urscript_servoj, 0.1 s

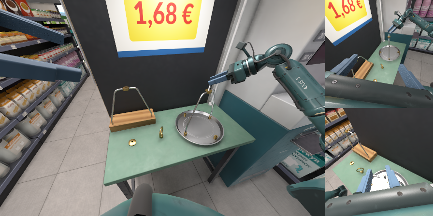R joints 56 61 -26 92 -79 76 -33, 547 -308 322, 51 64 -58, 80 -60 4, 36. L joints 82 50 -18 132 -83 88 10, 343 128 487, 57 -69 -45, -82 -46 -34, 110. Torso joints 345. Base. Camera 115 -13 526, 78 -11 -61, -14 -99 0
servoj([0.9741, 1.0612, -0.4513, 1.6030, -1.3778, 1.3192, -0.5710]) # right
rq_move(173) # right
servoj([1.4247, 0.8713, -0.3173, 2.3073, -1.4429, 1.5287, 0.1828]) # left
rq_move(0) # left
set_torso([0.345])
set_base([0.000, 0.000, 0.0000])

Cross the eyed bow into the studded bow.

servoj([1.0753, 0.9284, -0.5146, 1.5379, -1.4045, 1.3806, -0.6394]) # right
set_base([0.000, 0.000, -0.0001])
